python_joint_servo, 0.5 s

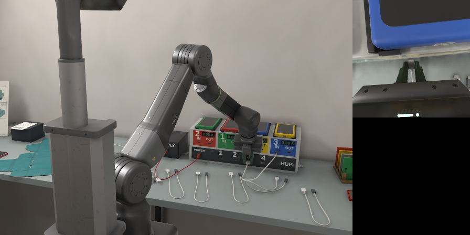R joints 22 51 70 14 38 -31, 664 -276 43, 40 0 -92, -1 -100 0, 15. Torso joints 452. Base. Camera -848 -440 641, 92 29 -27, 31 -95 1
arm.servo_j([0.382, 0.896, 1.214, 0.237, 0.660, -0.534])
arm.gripper.move(0.015)
torso.move(0.452)
base.move(0.000, 0.000, 0.000)

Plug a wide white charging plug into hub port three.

arm.servo_j([0.379, 0.903, 1.202, 0.241, 0.649, -0.535])
arm.gripper.move(0.000)
